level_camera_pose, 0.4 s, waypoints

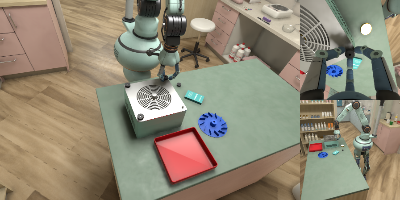R 114 554 665, 0 100 0, 64 1 77, 28, tips 0 -22 146, 19 10 146, -20 11 146. Base. Camera 1560, 5 74 67, 100 -7 0
R529639416500600500564501577028t500500500i500500500m500500500 B500500500

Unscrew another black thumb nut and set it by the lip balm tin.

R528639416500600500599500490032t500499500i502501500m498501500
